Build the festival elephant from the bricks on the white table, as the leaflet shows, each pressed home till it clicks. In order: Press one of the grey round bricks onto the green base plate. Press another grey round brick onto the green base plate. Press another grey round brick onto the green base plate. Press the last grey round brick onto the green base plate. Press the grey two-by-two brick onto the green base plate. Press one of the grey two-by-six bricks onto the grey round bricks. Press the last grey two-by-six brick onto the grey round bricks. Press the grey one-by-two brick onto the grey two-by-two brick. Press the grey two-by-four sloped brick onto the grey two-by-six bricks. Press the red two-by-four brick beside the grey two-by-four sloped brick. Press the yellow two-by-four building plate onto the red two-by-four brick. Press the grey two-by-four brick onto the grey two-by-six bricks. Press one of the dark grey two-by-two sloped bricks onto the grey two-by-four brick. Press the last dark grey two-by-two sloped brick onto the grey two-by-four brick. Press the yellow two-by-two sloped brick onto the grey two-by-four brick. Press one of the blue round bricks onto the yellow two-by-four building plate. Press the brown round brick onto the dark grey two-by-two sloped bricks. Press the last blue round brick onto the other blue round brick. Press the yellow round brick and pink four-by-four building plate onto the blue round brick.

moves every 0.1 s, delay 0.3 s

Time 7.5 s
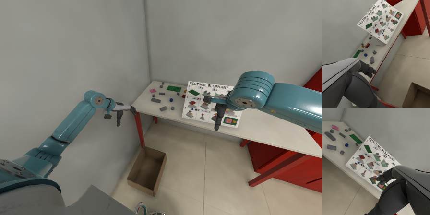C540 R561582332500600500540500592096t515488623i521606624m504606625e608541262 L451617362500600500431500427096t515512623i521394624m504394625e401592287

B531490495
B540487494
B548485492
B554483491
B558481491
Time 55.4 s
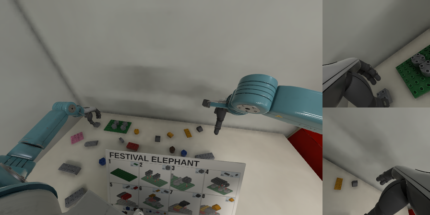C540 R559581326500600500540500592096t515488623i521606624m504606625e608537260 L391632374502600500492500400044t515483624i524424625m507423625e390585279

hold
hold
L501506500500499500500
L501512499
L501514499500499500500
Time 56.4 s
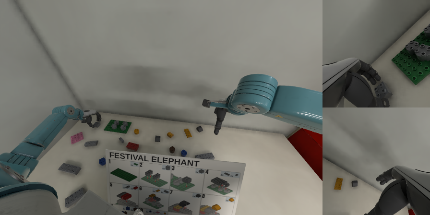C540 R559581326500600500540500592096t515488623i521606624m504606625e608537260 L390640374500600500485500401044t515483624i524424625m507423625e391586280

hold
Lt500498500i500503500m500503500
Lt500492500i500508500m500508500
Lt500488500i500512500m500512500
Lt500489500i500510500m500510500
Lt501494499i500503499m500503499
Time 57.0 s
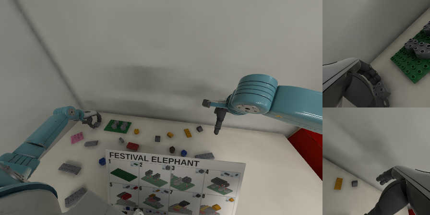C540 R559581326500600500540500592096t515488623i521606624m504606625e608537260 L390641374500600500485500401034t515478624i524429625m507429625e392587280

Lt502481494i499507497m499507496
L500501500t503469488i498513495m499513494
Lt503468488i498515495m499514494
Lt503468487i497518494m499517493
hold
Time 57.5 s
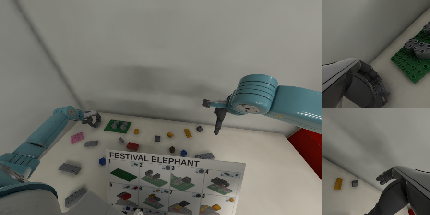C540 R559581326500600500540500592096t515488623i521606624m504606625e608537260 L390641374500600500485500401026t515473624i524432625m506432625e392587280

hold
L504496500
L509492500
L518491500
L527493501
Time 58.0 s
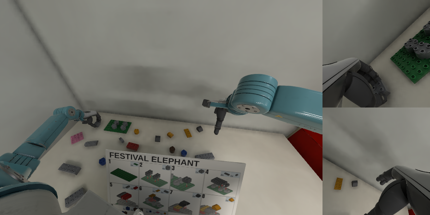C540 R559581326500600500540500592096t515488623i521606624m504606625e608537260 L390641374500600500485500401025t515473624i523432625m506433625e391587280

L532494501499501500500
L532494501
L527495500500501500500
L522497500
L515501500t503469488i499518495
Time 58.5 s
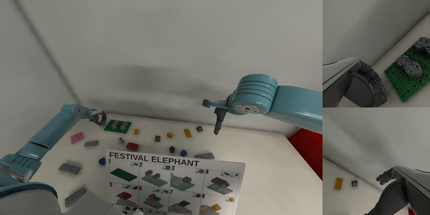C540 R559581326500600500540500592096t515488623i521606624m504606625e608537260 L406636375500600499484499401025t515473624i523432625m506433625e393588280

L508504500
L504503500
Lt502470489i498517495m500516494
hold
Lt502472489i498516495m500515494
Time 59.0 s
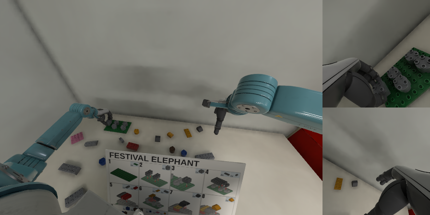C540 R559581326500600500540500592096t515488623i521606624m504606625e608537260 L411637375500600500483500401025t515473624i524433625m506433625e395590280

L500501500t503473490i498515495
L500502500t503474491i498514496m499514495
L500503501
L499503501
hold
